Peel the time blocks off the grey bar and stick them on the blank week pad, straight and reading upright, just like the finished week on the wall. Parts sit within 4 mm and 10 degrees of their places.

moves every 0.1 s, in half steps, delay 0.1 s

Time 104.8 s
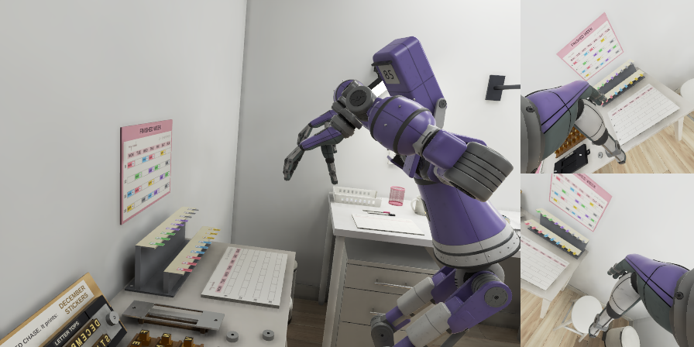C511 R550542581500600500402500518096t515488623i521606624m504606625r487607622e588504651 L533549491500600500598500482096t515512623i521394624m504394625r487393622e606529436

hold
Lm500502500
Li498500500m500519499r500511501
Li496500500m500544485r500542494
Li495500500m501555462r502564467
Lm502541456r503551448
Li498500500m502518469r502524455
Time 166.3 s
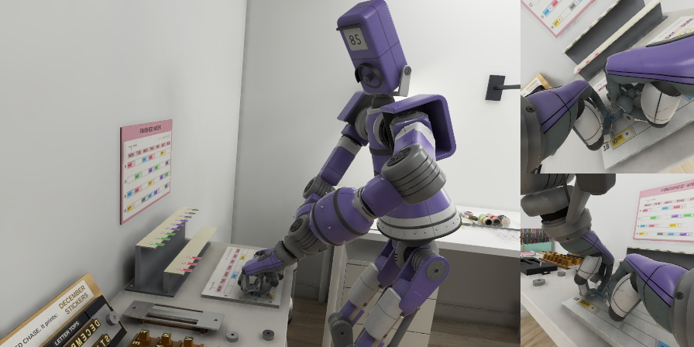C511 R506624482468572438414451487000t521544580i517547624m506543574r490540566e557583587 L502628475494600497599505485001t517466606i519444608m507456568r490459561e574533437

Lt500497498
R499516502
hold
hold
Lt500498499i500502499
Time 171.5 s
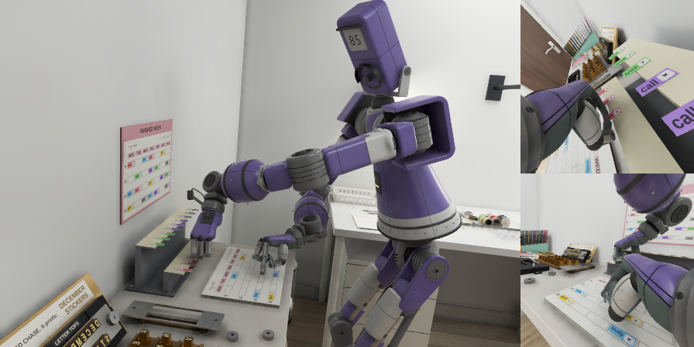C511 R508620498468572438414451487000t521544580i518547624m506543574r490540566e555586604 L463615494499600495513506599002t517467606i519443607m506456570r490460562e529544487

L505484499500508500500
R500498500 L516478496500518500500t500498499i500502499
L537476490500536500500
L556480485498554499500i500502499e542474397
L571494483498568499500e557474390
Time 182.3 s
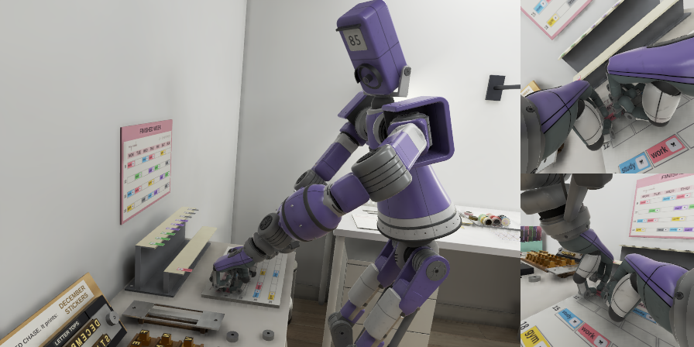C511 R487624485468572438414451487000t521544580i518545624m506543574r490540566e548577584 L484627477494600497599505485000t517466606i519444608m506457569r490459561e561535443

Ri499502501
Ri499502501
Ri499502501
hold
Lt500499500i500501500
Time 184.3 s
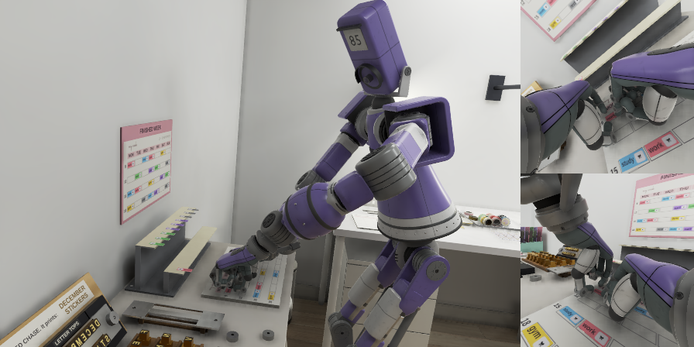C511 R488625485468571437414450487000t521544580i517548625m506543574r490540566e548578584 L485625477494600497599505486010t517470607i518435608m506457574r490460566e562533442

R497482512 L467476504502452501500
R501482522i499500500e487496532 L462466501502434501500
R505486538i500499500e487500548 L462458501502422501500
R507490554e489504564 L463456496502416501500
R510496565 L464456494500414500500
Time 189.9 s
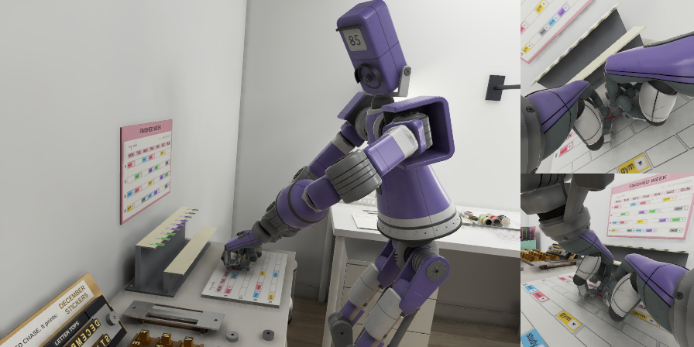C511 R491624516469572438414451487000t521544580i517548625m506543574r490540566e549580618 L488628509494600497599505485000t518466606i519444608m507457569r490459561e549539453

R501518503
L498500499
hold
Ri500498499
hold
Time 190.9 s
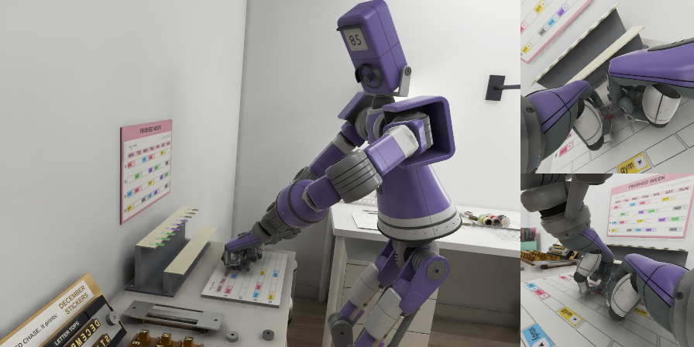C511 R491625516468571437414450487000t521544580i517549625m506543574r490540566e549581618 L488628509494600497599505485000t518465606i519444608m507457569r490459561e549539453

hold
Lt500499500i500501499
Lt500499500i500499500
Lt500501500
Lt500502500i500498500
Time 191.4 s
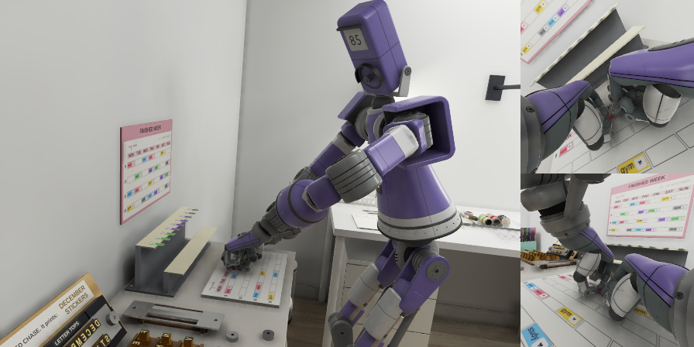C511 R491625517468571437414450487000t521544580i518548625m506543574r490540566e549581618 L488627509494600497599505485000t518465606i519444608m507457569r490459561e549539453

Ri500496499 Lt500504501i500497500
Lt500504501i500496500
Lt500506501i499493500m500500502r500501502
Ri500496498 Lt500503500m500500504r500501504
Lt500501500m500500504
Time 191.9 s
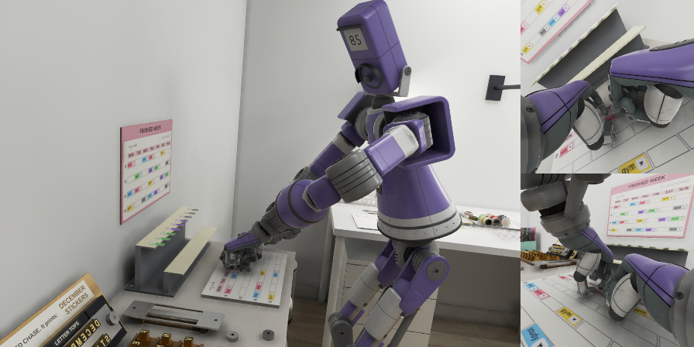C511 R491625516468571437414450487000t521544580i517549625m506543574r490540566e549581618 L488627509494600497599505485007t518470607i518439608m507457569r490459561e549539453

Ri500495498 Lm500500503r500500503
Ri501493498 L502500501m500500502
L505498499
Ri500494498 L507494497
Ri500495498 L504486498
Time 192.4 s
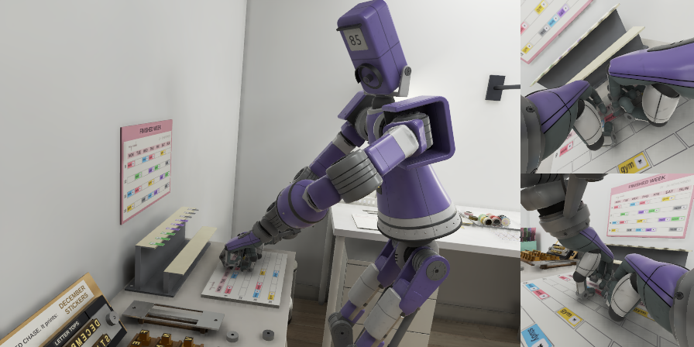C511 R491625516468571437414450487000t521544580i517548625m506543574r490540566e549581617 L489627508494600497599505485010t518471607i518435608m507457574r490460566e550539452

R501506503 L493478500500494500500
R500492504 L480474502500484500500
R501484505i500497499 L473460507500466500500e475488518
R504482505i500497499 L468436511502448501500e466486529
R509486508500496500500i500501500 L470420515502432501500e459482536
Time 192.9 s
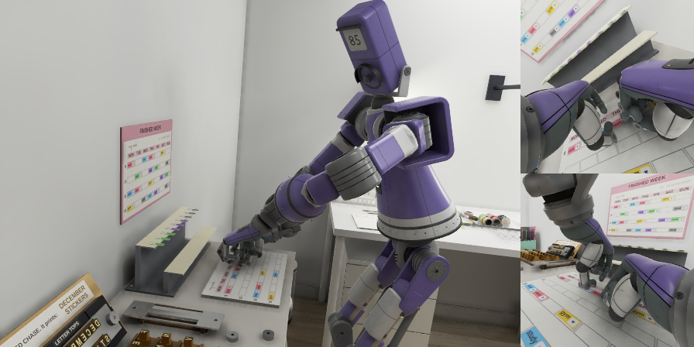C511 R491623517468572438414451487000t521544580i518544623m506543574r490540566e548580619 L485619509494600496600506502010t518471607i518435608m507457574r490460566e546536455

R516488512500492500500i500502501 L476412516502422501500e452484548
R523488516500492500500 L481410516500416500500e446484558
R526488518500492500500 L480410518500416500500e445484567
R528486519500490500500i499502501 L471410520500414500500e444482581
R528488519500490500500 L460418520499414502500e445482591
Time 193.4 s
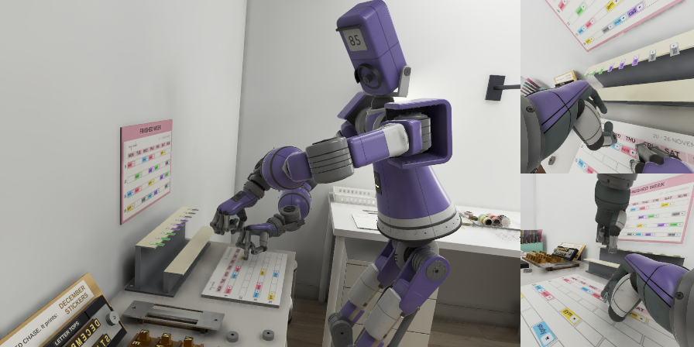C511 R497619521472572436415451482000t521544580i518546624m506543574r490540566e549577627 L479597513496600495575506565010t518471607i518435608m507457574r490460566e534532469

R528490519500490500500 L448432520500416500500e447474603
R526494518500490500500 L438454521500420500500e449466614
R525490517500490500500 L431464521501426503500e460470621
R523496516501492498500 L439490517501440503500
R519494514500492500500 L447502510501452503500
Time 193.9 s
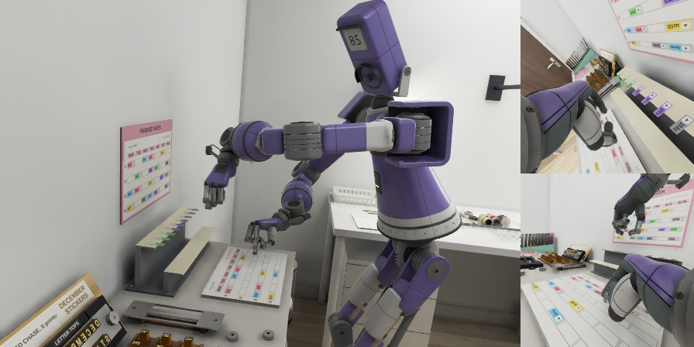C511 R504617525478572434417451474000t521544580i517548624m506543574r490540566e550575635 L465583518500600495516505599010t518471607i518435608m507457574r490460566e523526497

R521496512500492500500 L459514506500464500500
R521496515500492500500 L470516503500476500500
R518496513500494500500 L481516500499488502500
R514500508500494500500 L489518498
R508500502 L495514497
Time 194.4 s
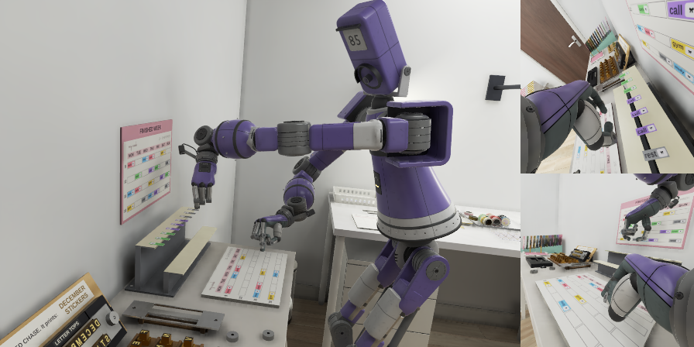C511 R509616529481572433419451469000t521544580i517548624m506543574r490540566e551574640 L457586520501600495491505600010t518471607i518435608m507457574r490460566e522529517

hold
hold
hold
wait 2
L502502501
hold
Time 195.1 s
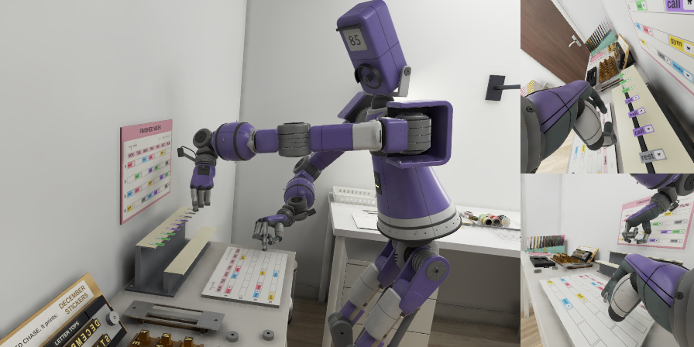C511 R509616529482572433419451468000t521544580i517548624m506543574r490540566e552573640 L457587519500600495492505600010t518471607i518435608m507457574r490460566e522529517

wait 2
B500500498
B500500488
B500500470
B500500452
B500500441
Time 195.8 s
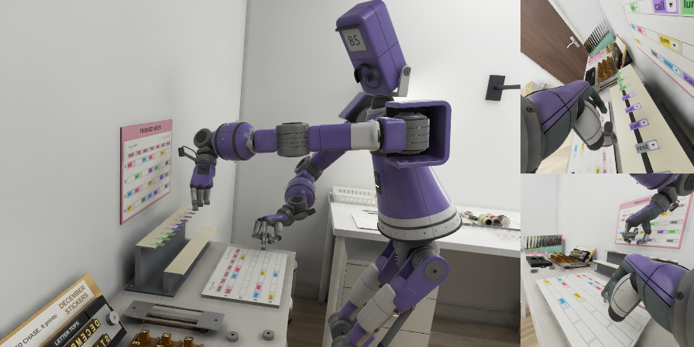C511 R508616534479572434417451473000t521544580i517548624m506543574r490540566e558573644 L455587527500600495497505600010t518471607i518435608m507457574r490460566e520529523

B500500441
B500500449
B500500467
hold
hold
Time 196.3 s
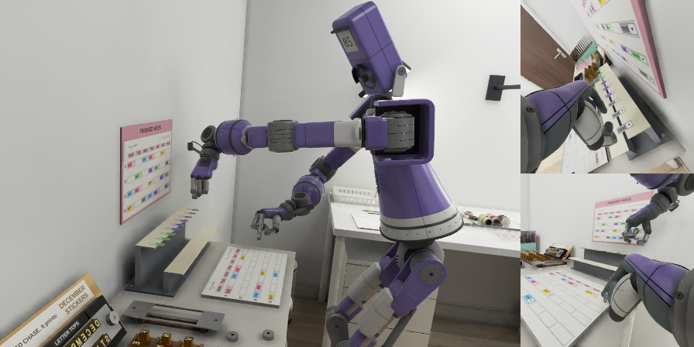C511 R505616551468572438414451487000t521544580i517548624m506543574r490540566e571573650 L452587553499600495513505599010t518471607i518435608m507457574r490460566e516529536

hold
hold
hold
L500508500
L501516498
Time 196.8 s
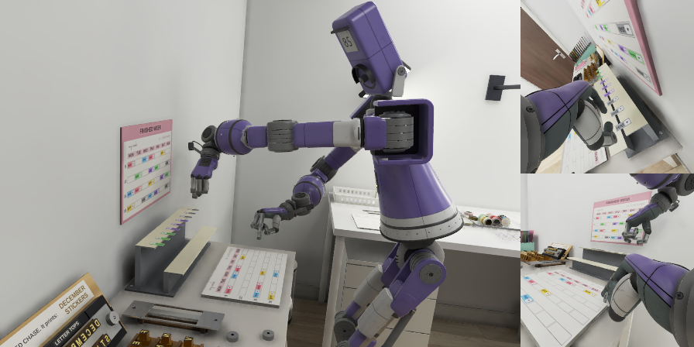C511 R505616551468572438414451487000t521544580i517548624m506543574r490540566e571574650 L452587553499600495514505599010t518471607i518435608m507457574r490460566e516530537

R501506498 L501530498
R501512498 L500538500
R501516498498498499500 L502544501
R500516500 L500538500
R500512500 L500532500
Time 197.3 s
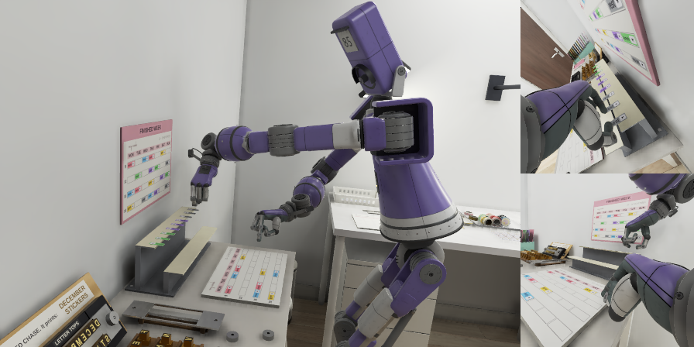C511 R505618551469572438414451486000t521544580i517548624m506543574r490540566e572575650 L452595553499600495514505599010t518471607i518435608m507457574r490460566e517533539

R500508500 L498522499500500500500
L500512500
hold
R500502500
hold
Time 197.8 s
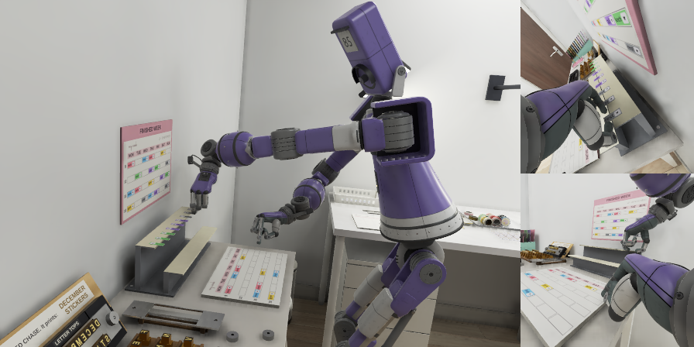C511 R505619551469572438414451486000t521544580i517548624m506543574r490540566e573576649 L452600553499600495514505599010t518471607i518436608m507457574r490460566e520536544

hold
Lt500497500i500502500
Lt499495500i500505500
hold
Lt500501500i501505500
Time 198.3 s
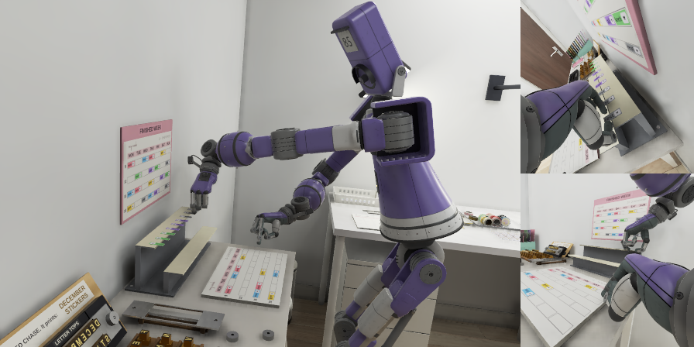C511 R506620551469572438414451486000t521544580i517548624m506543574r490540566e573576649 L452600553499600495514505599006t517468607i518438608m507457574r490460566e520536544

Li500505500
Li500505500
L500502500i501505500
Li501505500
Lt500498499i500501499
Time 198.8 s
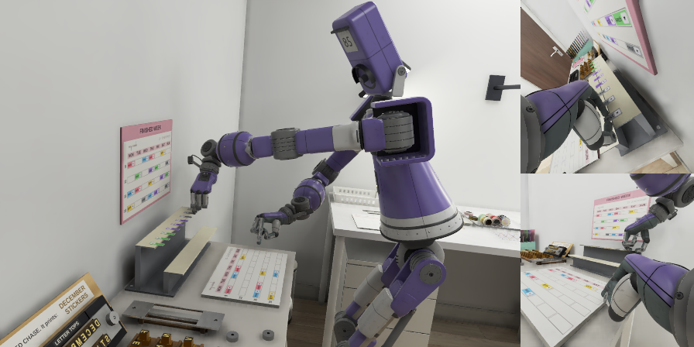C511 R506620551469572438414451486000t521544580i517548624m506543574r490540566e573576649 L452600553499600495514505599005t518470607i519444608m507457574r490460566e520536544

Lt500497499m500500498r500500498
R500500500 Li500501499m500500497r500500497
L500496500i500501499m500500497
L500490500m500500497r500500497
L508486498500506500500t500499500i501503499r500499498
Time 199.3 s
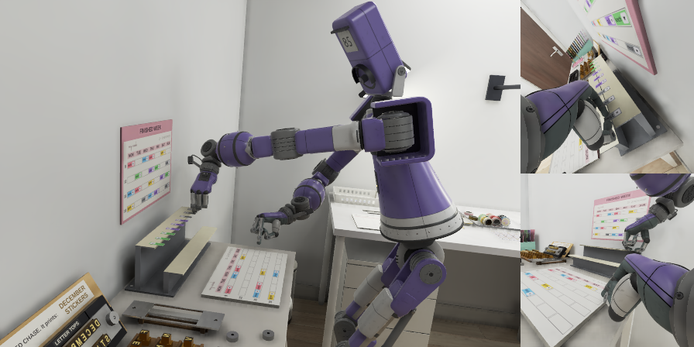C511 R506620551469572438414451486000t521544580i517548624m506543574r490540566e573576649 L452599553499600495514505599002t518467606i519445607m507457571r490459563e519535543

R500498500 L518482497500512500500t500498500m500500498
L531484491500520500500t500498499i500502500
L544490489498530499500t500498499i500502499
L555496487499538497500t500498499i500503499e485490397
L563504485499544497500e492490402
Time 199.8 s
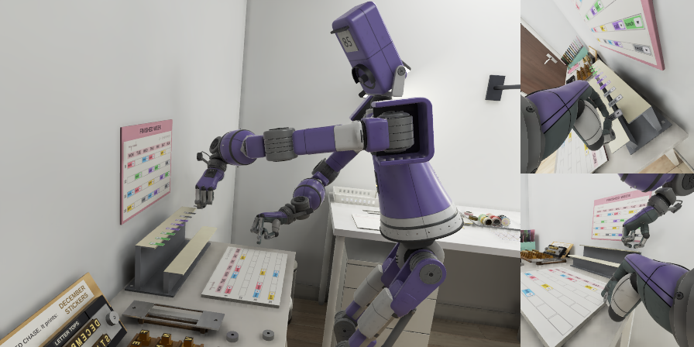C511 R506619551469572438414451486000t521544580i517548624m506543574r490540566e573576649 L459596552498600494531506595000t518466606i519445608m507457569r490459561e513534518

R500498500 L574518479499556497500e499496397
L584538474498570496500e509506393
L586550470498576496500e516506397
R500500500 L584560474499578497500e521508407
L578568475499578497500e525510417
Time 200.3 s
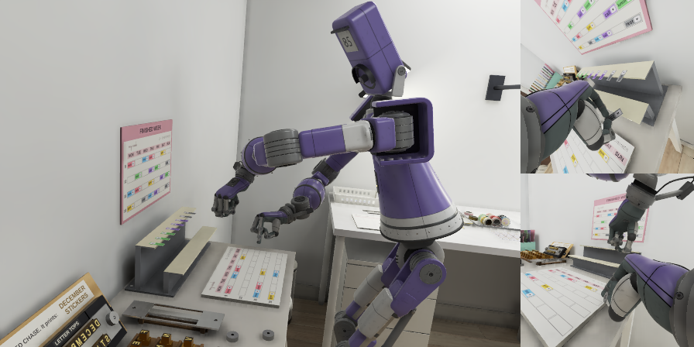C511 R506619551469572438414451486000t521544580i517548624m506543574r490540566e573576649 L479604545496600494576507564000t518466607i519445608m507457569r490459561e515534493

R499500502 L574568475499578497500e528508423
R500502500 L567564478499576497500e530506432
L561558481499570497500e529506440
L556550485499562497500e527506451
R500502500 L547540489499546497500
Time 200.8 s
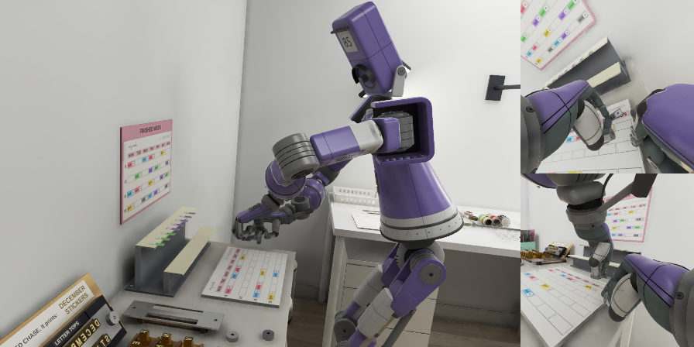C511 R505619551469572438414451486000t521544580i517548624m506543574r490540566e573576649 L496620540494600496600506503000t518466607i519445608m507457569r490459561e522536476

L531524495500526500500
L518514497500510500500
hold
hold
L500500500
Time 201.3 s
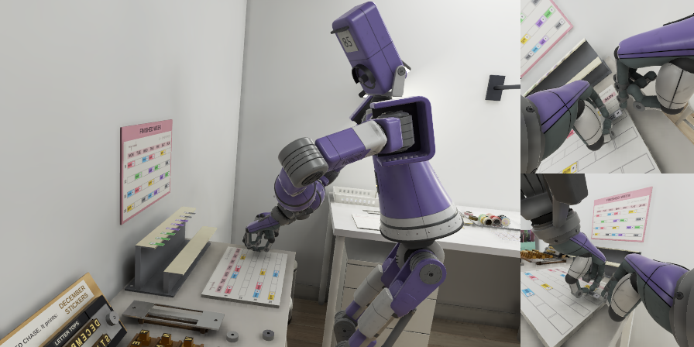C511 R505620551469572438414451486000t521544580i517548624m506543574r490540566e573576649 L502624539494600496599505486000t518466607i519445608m507457569r490459561e524537473

hold
R500502496 L500502500
R498504485 L497504501
R497508475 L497508501
R497512475 L497512501
R499516483 L500512500
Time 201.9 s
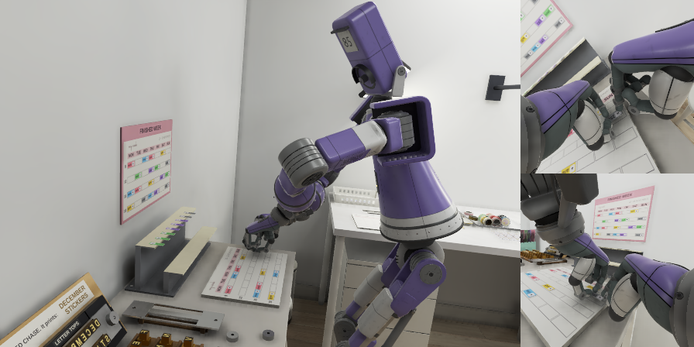C511 R505621548469572438414451486000t521544580i517548624m506543574r490540566e572578646 L502626539494600496599505487000t518466607i519445608m507457569r490459561e524538474

R500518493 L500510500500502500500
R500518500e502506492 L500506500
R500520504e503504495 L500504500
R500518504
R501516503i500499500
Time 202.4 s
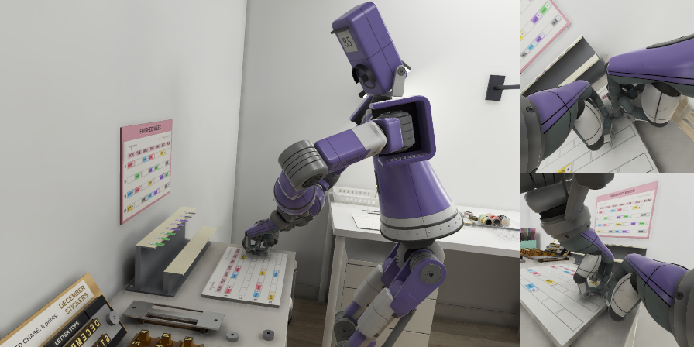C511 R505624547469571437414450486000t521544580i517548625m506543574r490540566e573579643 L502628539494600496599505486000t518466606i519445609m507457569r490459561e524539474

hold
hold
Lt500498499i501504498
Lt500499499i500502498
Lt500502501i500497499m500500502r500501502
